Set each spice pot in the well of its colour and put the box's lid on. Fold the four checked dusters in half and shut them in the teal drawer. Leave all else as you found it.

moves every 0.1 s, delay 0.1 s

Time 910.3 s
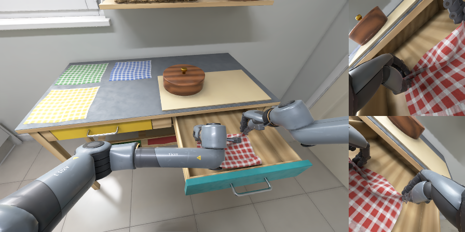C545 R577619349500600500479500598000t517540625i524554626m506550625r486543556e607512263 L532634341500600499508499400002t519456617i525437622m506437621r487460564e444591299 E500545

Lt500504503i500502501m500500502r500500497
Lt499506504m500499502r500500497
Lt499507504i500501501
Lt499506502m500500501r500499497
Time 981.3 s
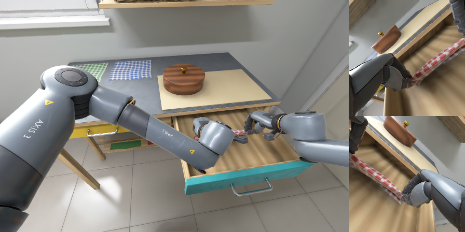C545 R579615345498599515479485597000t517539623i524553625m506551624r486543556e621526246 L529618338498599514508515401000t516463624i524449625m506451624r486457556e445544313 E500545

R502511489 L501511489
R501512489499500500500 L501511489499500500500
R501511489 L501511489
R502511489499500500500 L502511489499500500500e506504500
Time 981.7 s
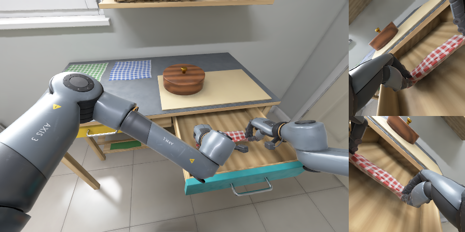C545 R580620340498599514479486597000t517539623i524553625m506551624r486543556e622528244 L530623333499599513508513401000t516463624i524449625m506451624r486457556e447547313 E500545

R502511489e500499498 L502511488
R502511489499499500500 L502511488
R502510490 L501511489499500500500
R502511490499500500500 L501510490
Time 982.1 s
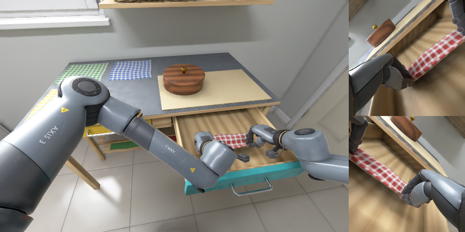C545 R581625335498599513478487597000t517539623i524553625m506551624r486543556e623529242 L530628328499599512508513401000t516463624i524449625m506451624r486457556e449549313 E500545

R501509491 L501509491
R501507493499500500500 L501507493
R501505495 L500505495
hold
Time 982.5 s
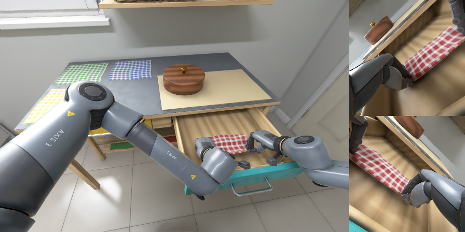C545 R581629332498599512478488597000t517539623i524553625m506551624r486543556e623530242 L531632325499599512508512401000t516463624i524449625m506451624r486457556e451552312 E500545

hold
L500500500
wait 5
R500500499t504530485 L500500499i498519492m500513492
R500500498t502520491i499490495m500494495r500499503 L500499498t504476490i499511495m500506495r500501503
R501499498t500503498i500503499m500505499r500497506 L500499498t502494497i500497499m500494499r500503506
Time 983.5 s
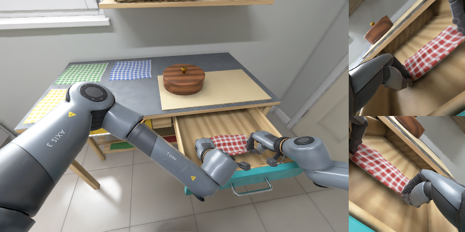C545 R581629331498599512478488597000t517539623i524553625m506551624r486543556e623530241 L531632324499599512508512401000t516463624i524449625m506451624r486457556e451553312 E500545

R501499498t500492500i501510500m500512501r500499506 L500499498t501506499i501488499m500486500r500501506
R500499498t499489501i501511500m500512502r500499506 L500499498t501509500i501489499m500487501r500501506
R499499498t499488501i501509500r500500505 L500499498i501489499m500490501r500500505
R500499498t500495501i500504500m500503500e503507492 L500499498t500504500i500495500m500497500
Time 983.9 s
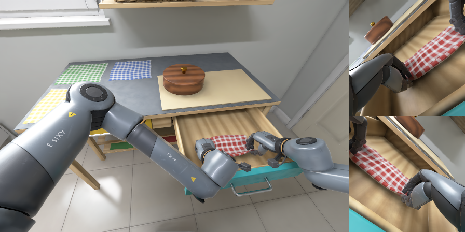C545 R581629331498599512478488597011t517534623i525561624m506562624r487541563e624531239 L531632323499599512508512401011t517467623i525440624m506439624r487459563e451553312 E500545

R500499498t500499500i500501500r500500502 L500499498t500501500i500499500r500500502
Ri500499500 Li500501501m500501500
R500499499t500501500 L500499500
hold
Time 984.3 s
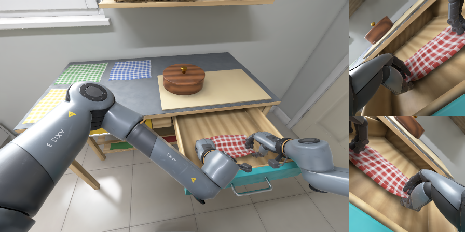C545 R581628330498599512479488597019t517529623i525565624m506564624r487540566e625533237 L531631322499599512508512401019t517471623i525435624m506436624r487460566e451552312 E500545

R500500500
hold
hold
R500495501 L500495500499500500500
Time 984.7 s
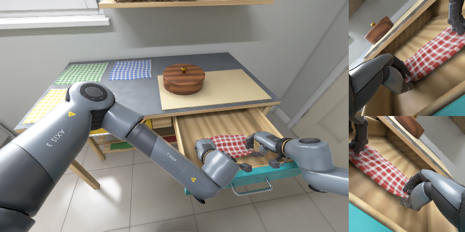C545 R581628330498599512478488597018t517530624i525564624m506564624r487540566e625533236 L531631323499599512508512401019t517471624i525436625m506436624r487460567e451552312 E500545

R500489501499500499500 L500489500
R500484500498500499500 L500484500498500500500
R499482500e502507486 L500482500498500500500e496488501
R499480503498500499500e502507489 L500480503498500500500e495486501
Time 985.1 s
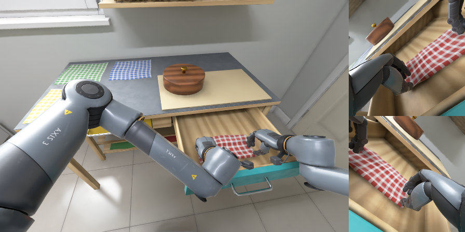C545 R582624330498599510478489597018t517530624i525564624m506564624r487540566e625535233 L531627323499599510508510401018t517471624i525436625m506436624r487460567e450551313 E500545

R499480506498500499500e501504495 L499480506498500500500e493488500
R498482510497500499500e500498504 L498482511498500500500
R497485515497500499500e499493514 L497485515497500500500
R496486518498500499500e497489519 L498487517497500499500
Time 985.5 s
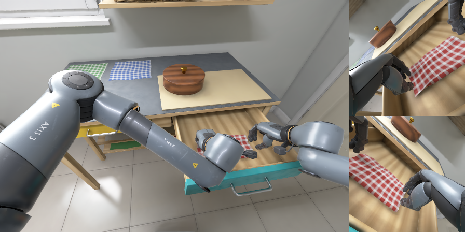C545 R581616332499600507478493597018t517530624i525564624m506564624r487540566e626536231 L531619325499600507508507401018t517471624i525436625m506436624r487460567e447545313 E500545

R497487518498500499500e495486520 L497487518497500499500
R498487517497500500500 L497487518498500500500
R498487518498501500500 L497487518498500500500
R497488517498500499500 L497488516498500500500
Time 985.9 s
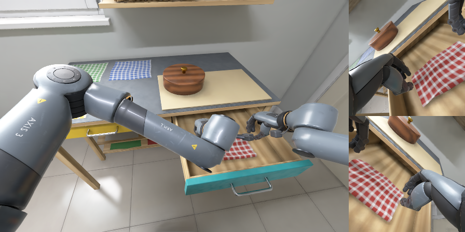C545 R580610340500600503478497598018t517530624i525564624m506564624r487540566e624530239 L530613333499600503508503400018t517471624i525436625m506436624r487460567e443542313 E500545

R498489515498500499500 L498490514498500500500
R498491511 L499492511
R499494507499500500500 L499494508499500500500
R500497504 L499497504
